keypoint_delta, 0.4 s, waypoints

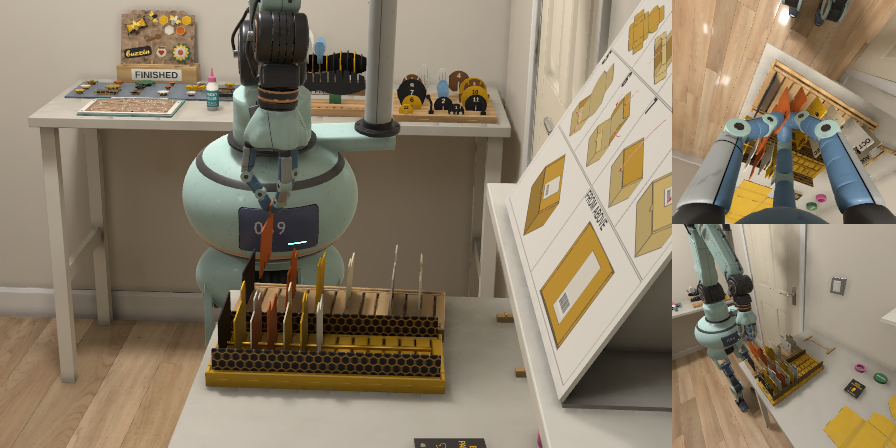R -92 519 1576, -5 100 0, 99 5 -10, 0, tips 0 -8 146, 5 4 146, -6 4 146. Base. Camera 689, 0 33 94, 100 -1 0

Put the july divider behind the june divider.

R532438446493500502510500500t500517491i483487486m517488487 B499500500
